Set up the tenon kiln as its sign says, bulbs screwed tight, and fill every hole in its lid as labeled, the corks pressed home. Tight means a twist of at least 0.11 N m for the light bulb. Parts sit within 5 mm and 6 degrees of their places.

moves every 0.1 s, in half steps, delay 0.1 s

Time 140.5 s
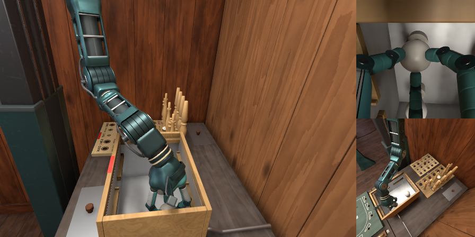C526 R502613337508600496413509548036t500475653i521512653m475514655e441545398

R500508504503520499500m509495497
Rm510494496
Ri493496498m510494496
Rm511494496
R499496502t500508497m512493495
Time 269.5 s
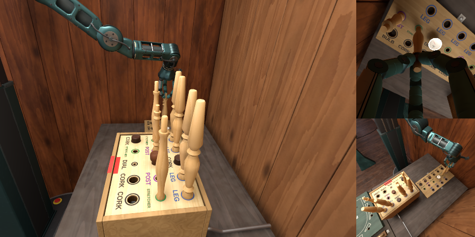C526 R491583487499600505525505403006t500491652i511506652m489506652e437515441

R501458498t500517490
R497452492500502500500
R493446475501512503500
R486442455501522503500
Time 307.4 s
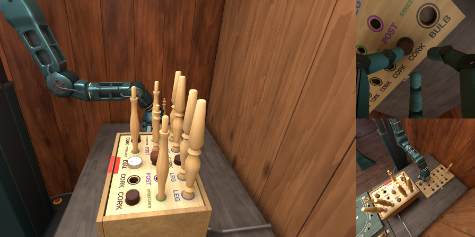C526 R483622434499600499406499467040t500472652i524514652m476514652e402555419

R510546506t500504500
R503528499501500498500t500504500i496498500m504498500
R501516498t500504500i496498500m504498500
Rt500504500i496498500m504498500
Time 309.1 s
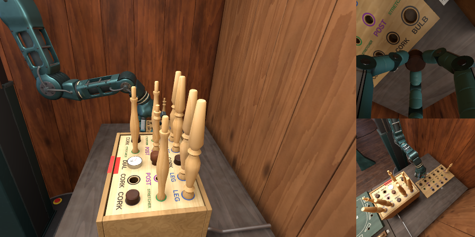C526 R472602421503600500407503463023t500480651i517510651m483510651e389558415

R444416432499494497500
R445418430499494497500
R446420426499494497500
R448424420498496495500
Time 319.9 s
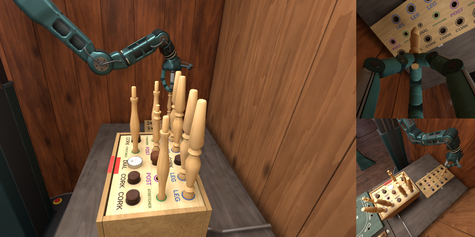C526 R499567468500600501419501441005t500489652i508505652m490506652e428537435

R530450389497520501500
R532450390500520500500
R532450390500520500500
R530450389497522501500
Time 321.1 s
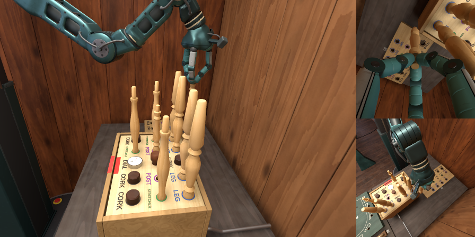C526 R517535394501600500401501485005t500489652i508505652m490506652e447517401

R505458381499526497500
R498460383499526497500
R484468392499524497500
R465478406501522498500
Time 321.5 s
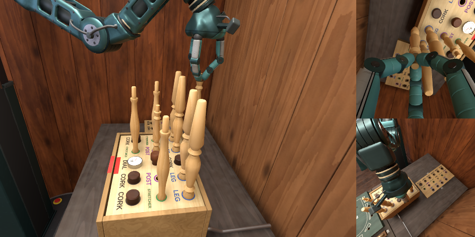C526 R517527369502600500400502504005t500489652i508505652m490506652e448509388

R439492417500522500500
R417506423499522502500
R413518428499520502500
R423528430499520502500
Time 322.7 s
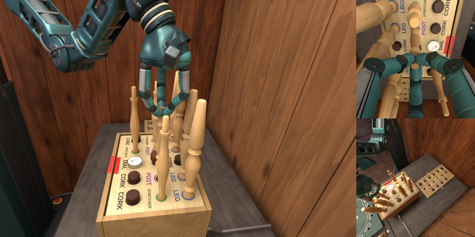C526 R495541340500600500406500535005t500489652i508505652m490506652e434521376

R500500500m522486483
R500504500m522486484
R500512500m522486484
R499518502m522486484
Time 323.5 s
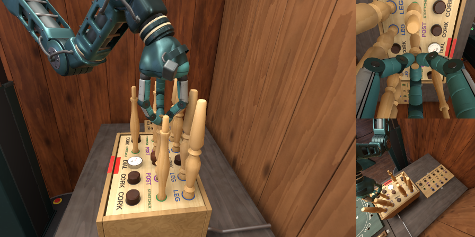C526 R495547340500600500406500535005t500489652i508505652m490506652e432525377

R500530500t500516490i479487484m521486484
R500522500t500508496i489494494m511493494
R500512500t500500501i500500501m500500501
R500504500t500499500i501500500m499500500
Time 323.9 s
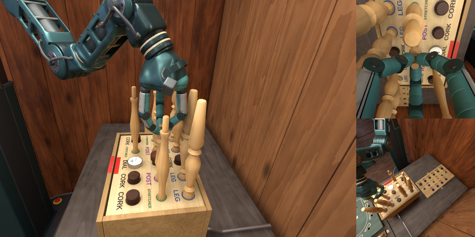C526 R495552340500600500406500535006t500488652i509505653m489506653e431527378

Rt500499499i501501499m499501499
Rt500498499i501501499m499501499
Rt500497499i503502499m498501499
Rt500491500i509505500m493504500
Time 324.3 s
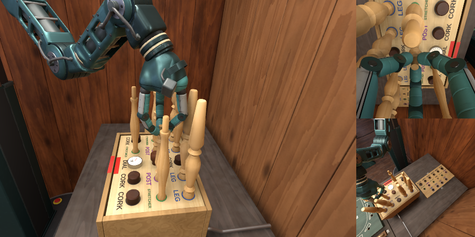C526 R495552340500600500406500535011t500485652i511506652m488507652e430527378

Rt500493500i508504500
Rt500496501
R499496502
R500484500
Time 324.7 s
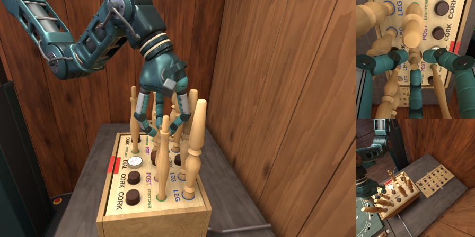C526 R495552340500600500406500535026t500479652i518511652m481511652e430527378

R498472499
R491462501500498500500
R474462505500496500500t500495500i504502500m496502500
R447470508501494498500t500489500i509505500m491505500
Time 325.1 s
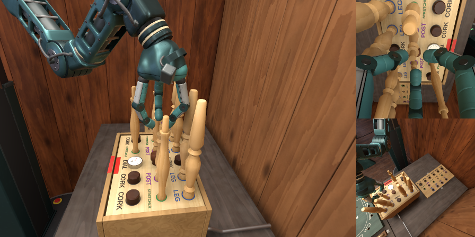C526 R492545340500600500406500534028t500478652i519511652m480511652e431525377

R422486516501492498500t500485500i513508500m487507500
R406512524503492499500t500488500i511507500m489506500
R399536534
R399552545
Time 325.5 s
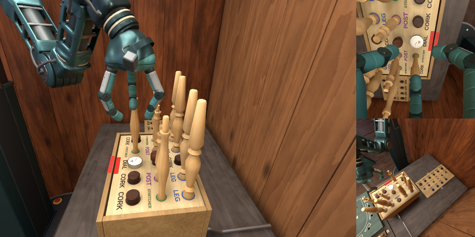C526 R474547345502600501404502529058t500463653i532518652m468518652e420537379

R403560553
R406564556501502503500
R407566559501504503500
R407566559501504503500
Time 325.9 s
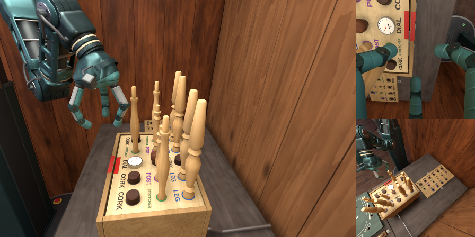C526 R453560357502600501405501530060t500462653i533519652m467519652e402551392

R409566558499504502500
R409564558499504502500
R413562555499504502500
R424554549499504502500
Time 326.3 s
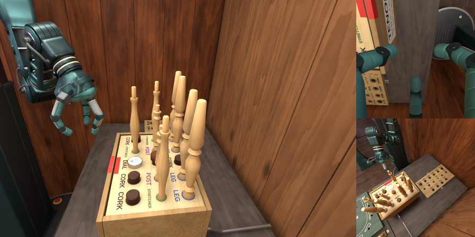C526 R433574370501600500406501533060t500462653i533519652m467519652e379559411

R438544540
R458530528501502503500
R476518516
R490508504
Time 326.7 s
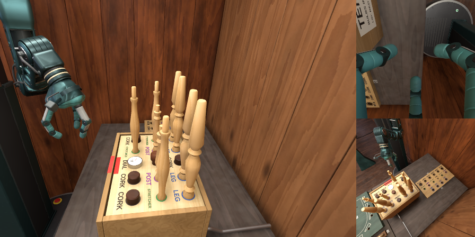C526 R423581376500600500406500535060t500462653i533519652m467519652e368558422

R497504501500500500500
hold
hold
hold
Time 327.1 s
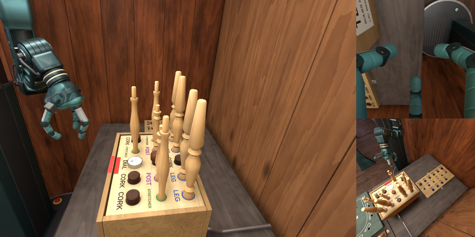C526 R423581377500600500406500535060t500462653i533519652m467519652e367558423

hold
hold
hold
hold
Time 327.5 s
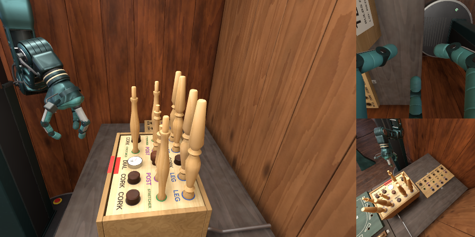C526 R423581377500600500406500535060t500462653i533519652m467519652e367558423

hold
hold
hold
hold
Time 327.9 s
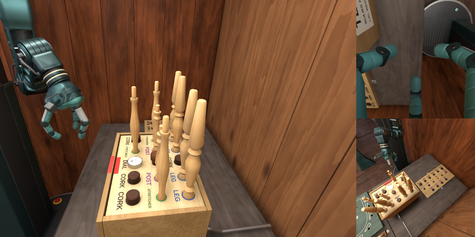C526 R423581377500600500406500535060t500462653i533519652m467519652e367558423

done
